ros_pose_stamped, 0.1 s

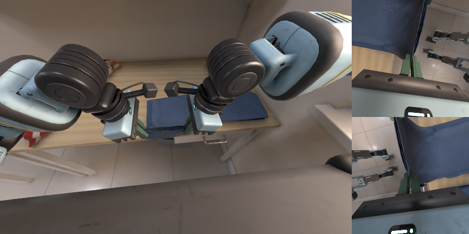R 362 -63 989, 5 26 -97, 100 0 5, 6. L 362 73 990, 4 -25 -97, -100 0 -5, 5. Base. Head -6 54. Camera 186 -7 1302, 58 -6 -81, -10 -100 0
right_pose: {position: {x: 0.3617, y: -0.0629, z: 0.9891}, orientation: {x: -0.697, y: -0.705, z: -0.108, w: 0.075}}
right_gripper: {position: 0.0060}
left_pose: {position: {x: 0.3618, y: 0.0726, z: 0.9903}, orientation: {x: 0.699, y: -0.704, z: 0.106, w: 0.074}}
left_gripper: {position: 0.0050}
base: {forward: 0.0000, left: 0.0000, turn_left: 0.000}
head: {pan: -0.100, tilt: 0.949}

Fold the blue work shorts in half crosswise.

right_pose: {position: {x: 0.3554, y: -0.0635, z: 1.0014}, orientation: {x: -0.698, y: -0.704, z: -0.104, w: 0.080}}
right_gripper: {position: 0.0065}
left_pose: {position: {x: 0.3550, y: 0.0728, z: 1.0021}, orientation: {x: 0.700, y: -0.703, z: 0.099, w: 0.079}}
left_gripper: {position: 0.0000}
base: {forward: 0.0002, left: 0.0001, turn_left: 0.000}
